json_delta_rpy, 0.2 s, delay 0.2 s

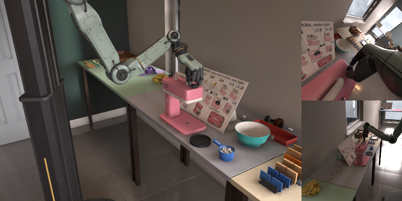R 597 170 1071, 0 0 -100, 73 -69 0, 10, tips 20 36 149, 21 77 149, 8 54 76, -13 52 67. Base. Camera 405 -1178 1549, -2 92 -39, 100 1 -3

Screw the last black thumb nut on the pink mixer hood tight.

{"arm": {"position": {"x": 0.5, "y": 0.3, "z": 0.1}, "rotation": {"roll": 0.1, "pitch": -0.4, "yaw": 16.7}, "grip": 0.10, "thumb": {"thumb_x": -0.7, "thumb_y": -2.3, "thumb_z": 0.2}, "index": {"index_x": -0.1, "index_y": 1.4, "index_z": -1.0}}}
